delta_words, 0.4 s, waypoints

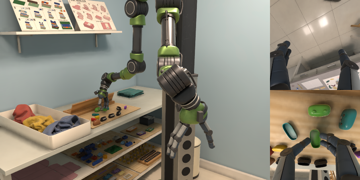R -255 580 1846, 0 100 0, 48 0 88, 24, tips 0 -20 145, 12 21 147, -12 21 146. L 176 361 717, 0 100 0, 94 0 34, 126, tips 0 75 145, 12 -74 147, -12 -74 147. Base. Camera 632, 0 23 97, 100 1 0

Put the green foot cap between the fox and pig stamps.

R left 24 up 71 away 55 cw 30 close 15t500507497i500494498m500494498 L right 0 B500500500
